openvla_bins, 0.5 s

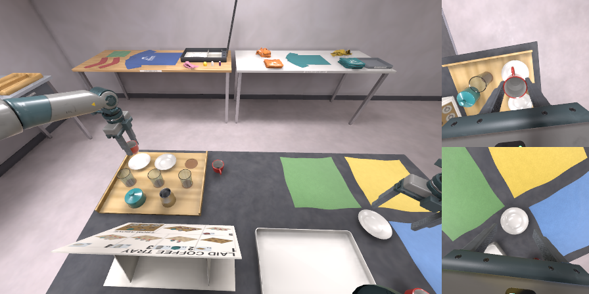R 598 234 558, 1 69 72, 75 48 -47, 100. L -421 4 773, 1 70 72, 5 -72 69, 56. Base. Camera 680, -1 -70 -72

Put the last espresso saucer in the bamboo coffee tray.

128 128 128 128 128 128 200 128 131 132 128 128 128 102 128 128 128
